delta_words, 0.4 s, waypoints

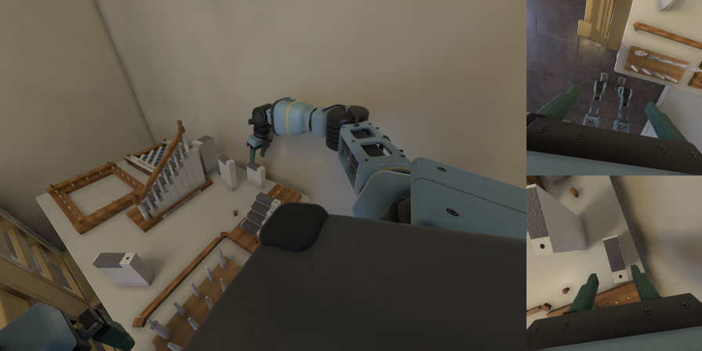R -27 429 688, -15 98 15, 69 0 72, 55. L -210 305 -5, 0 100 0, 53 0 85, 110. Base. Head -57 38. Camera 607, 0 62 79, 100 0 0

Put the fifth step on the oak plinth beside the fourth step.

R left 2 down 12 away 7 ccw 3 tipright 1 L right 0 B500500500
